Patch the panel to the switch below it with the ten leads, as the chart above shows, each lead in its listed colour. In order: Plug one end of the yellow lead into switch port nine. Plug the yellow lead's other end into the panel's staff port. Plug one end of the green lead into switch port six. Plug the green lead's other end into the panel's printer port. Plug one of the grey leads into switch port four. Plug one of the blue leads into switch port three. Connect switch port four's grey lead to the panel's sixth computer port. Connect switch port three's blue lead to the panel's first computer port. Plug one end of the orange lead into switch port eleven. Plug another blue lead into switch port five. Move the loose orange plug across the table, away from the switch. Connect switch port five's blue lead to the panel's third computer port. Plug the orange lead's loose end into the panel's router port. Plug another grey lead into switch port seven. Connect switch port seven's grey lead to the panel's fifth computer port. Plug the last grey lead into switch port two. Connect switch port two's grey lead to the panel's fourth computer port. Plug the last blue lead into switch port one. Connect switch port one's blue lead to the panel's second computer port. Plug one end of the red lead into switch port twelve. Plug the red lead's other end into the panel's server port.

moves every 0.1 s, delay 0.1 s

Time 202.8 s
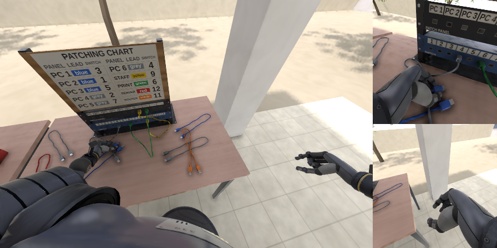C549 R611615301442577528543500590016t515525624i515569626m506543574r490540566l478539560e608610195 L393660344545572553576500435008t515470624i515439625m506456574r490459566l479461560e392603226 E518550

Lt500501500i500501500
Lt500492498i501508497m500500499r500500499l500500499
Lt501484495i502516494m500500497r500500497l500500497
Lt501479493i503520492l501500497
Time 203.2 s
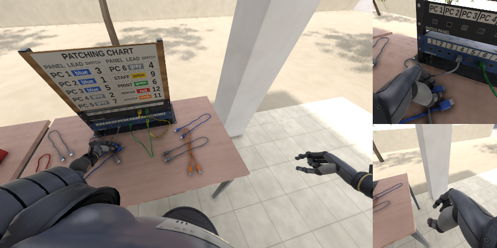C549 R611615301442577528543500590016t515525624i515569626m506543574r490540566l478539560e608610195 L393660344545572553576500435006t515470624i516442626m506456574r490459566l479461560e392603226 E518550

Lm500500497r500500497
Lm500500497r500500497l501499497
Lm500500497
Lt502481494m500500497r500500497l500500498
